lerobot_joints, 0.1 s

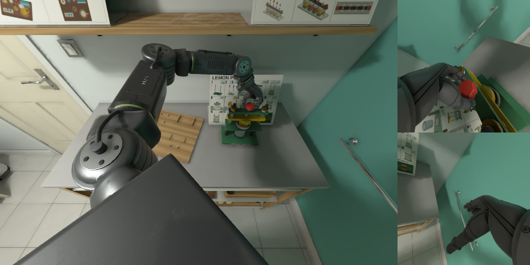R joints 133 57 -119 115 -97 67 -122, 519 -229 406, 0 0 -100, 100 0 0, 81, tips 13 -10 103, 18 89 104, 3 90 105, -11 90 102, -24 88 86. L joints 96 52 -105 79 111 -47 -27, 610 257 245, -1 2 -100, -69 73 3, 41, tips 13 -13 105, 20 -67 105, 5 -66 105, -9 -34 48, -18 -35 43. Torso joints 819. Base. Head 48 52. Camera 104 56 662, 41 46 -79, 74 -67 0
{"right_j1.pos": 133.4, "right_j2.pos": 57.0, "right_j3.pos": -119.2, "right_j4.pos": 114.7, "right_j5.pos": -97.1, "right_j6.pos": 66.9, "right_j7.pos": -121.8, "right_grip.pos": 100, "right_thumb_x.pos": 12.5, "right_thumb_y.pos": -10.4, "right_thumb_z.pos": 103.3, "right_index_x.pos": 17.8, "right_index_y.pos": 89.0, "right_index_z.pos": 104.3, "right_middle_x.pos": 3.3, "right_middle_y.pos": 89.6, "right_middle_z.pos": 105.3, "right_ring_x.pos": -10.5, "right_ring_y.pos": 89.9, "right_ring_z.pos": 102.2, "right_little_x.pos": -23.7, "right_little_y.pos": 87.8, "right_little_z.pos": 85.8, "left_j1.pos": 95.9, "left_j2.pos": 51.7, "left_j3.pos": -105.5, "left_j4.pos": 79.4, "left_j5.pos": 110.8, "left_j6.pos": -46.9, "left_j7.pos": -27.2, "left_grip.pos": 51, "left_thumb_x.pos": 13.0, "left_thumb_y.pos": -12.6, "left_thumb_z.pos": 104.5, "left_index_x.pos": 20.2, "left_index_y.pos": -66.6, "left_index_z.pos": 105.4, "left_middle_x.pos": 5.4, "left_middle_y.pos": -65.8, "left_middle_z.pos": 105.2, "left_ring_x.pos": -8.6, "left_ring_y.pos": -34.4, "left_ring_z.pos": 47.9, "left_little_x.pos": -18.0, "left_little_y.pos": -35.1, "left_little_z.pos": 42.7, "t1.pos": 819.0, "forward.pos": 0.0, "left.pos": 0.0, "turn_left.pos": 0.0, "pan.pos": 48.0, "tilt.pos": 52.0}

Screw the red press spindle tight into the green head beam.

{"right_j1.pos": 133.3, "right_j2.pos": 56.9, "right_j3.pos": -119.2, "right_j4.pos": 114.5, "right_j5.pos": -97.1, "right_j6.pos": 66.8, "right_j7.pos": -121.9, "right_grip.pos": 100, "right_thumb_x.pos": 12.5, "right_thumb_y.pos": -10.3, "right_thumb_z.pos": 103.3, "right_index_x.pos": 17.8, "right_index_y.pos": 89.0, "right_index_z.pos": 104.3, "right_middle_x.pos": 3.3, "right_middle_y.pos": 89.6, "right_middle_z.pos": 105.3, "right_ring_x.pos": -10.6, "right_ring_y.pos": 89.9, "right_ring_z.pos": 102.2, "right_little_x.pos": -23.7, "right_little_y.pos": 87.8, "right_little_z.pos": 85.8, "left_j1.pos": 104.0, "left_j2.pos": 52.1, "left_j3.pos": -116.5, "left_j4.pos": 91.7, "left_j5.pos": 80.0, "left_j6.pos": -41.2, "left_j7.pos": 30.3, "left_grip.pos": 58, "left_thumb_x.pos": 12.9, "left_thumb_y.pos": -9.0, "left_thumb_z.pos": 104.5, "left_index_x.pos": 19.7, "left_index_y.pos": -69.5, "left_index_z.pos": 105.4, "left_middle_x.pos": 5.4, "left_middle_y.pos": -69.4, "left_middle_z.pos": 105.2, "left_ring_x.pos": -8.3, "left_ring_y.pos": -34.1, "left_ring_z.pos": 48.2, "left_little_x.pos": -17.5, "left_little_y.pos": -34.4, "left_little_z.pos": 43.1, "t1.pos": 819.0, "forward.pos": 0.0, "left.pos": 0.0, "turn_left.pos": 0.0, "pan.pos": 48.0, "tilt.pos": 52.0}
